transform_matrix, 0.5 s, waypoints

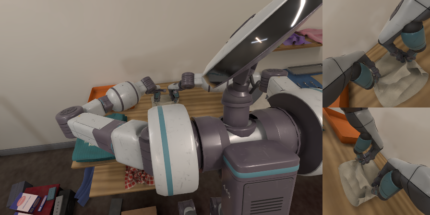R 716 76 838, 1 -1 -100, 88 47 1, 0, tips 22 41 153, 30 59 154, 7 56 152. L 729 199 836, -1 0 -100, -98 22 1, 0, tips 21 -58 149, 32 -66 154, 6 -62 151. Base. Camera -178 213 1660, 71 -3 -71, -11 -99 -6
right matrix: -0.474 0.880 0.014 0.716 0.880 0.474 -0.006 0.076 -0.012 0.009 -1.000 0.838; gripper: 0.000; thumb: 0.022 0.041 0.153; index: 0.030 0.059 0.154; middle: 0.007 0.056 0.152
left matrix: -0.218 -0.976 -0.008 0.729 -0.976 0.218 -0.002 0.199 0.004 0.007 -1.000 0.836; gripper: 0.000; thumb: 0.021 -0.058 0.149; index: 0.032 -0.066 0.154; middle: 0.006 -0.062 0.151
base: 0.000 0.000 0.000

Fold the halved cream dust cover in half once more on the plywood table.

right matrix: -0.474 0.880 0.006 0.715 0.880 0.474 -0.002 0.077 -0.004 0.004 -1.000 0.821; thumb: 0.026 0.078 0.137; index: 0.028 0.036 0.142; middle: 0.007 0.049 0.147
left matrix: -0.218 -0.976 -0.003 0.729 -0.976 0.217 0.005 0.199 -0.004 0.004 -1.000 0.819; thumb: 0.026 -0.082 0.136; index: 0.029 -0.044 0.143; middle: 0.006 -0.057 0.148
